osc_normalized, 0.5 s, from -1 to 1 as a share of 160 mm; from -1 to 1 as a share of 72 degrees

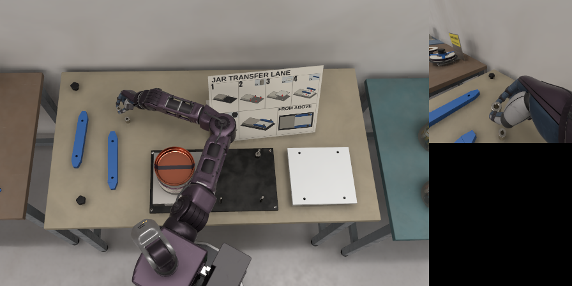R 524 -428 118, 35 51 -79, 81 -58 -1, 8, tips 14 24 104, 14 50 105, 5 38 53, -9 35 47, -18 35 43. Base. Camera -107 76 1608, 16 -34 -93, -88 -47 3

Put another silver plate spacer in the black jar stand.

[0.000, 0.002, 0.001, 0.000, 0.000, 0.000, 1.00, 0.004, 0.007, -0.001, -0.006, 0.000, 0.000, 0.000, 0.000, 0.000, 0.000, 0.000, 0.000, 0.000, 0.000, 0.000, 0.093, 0.298, -0.123]
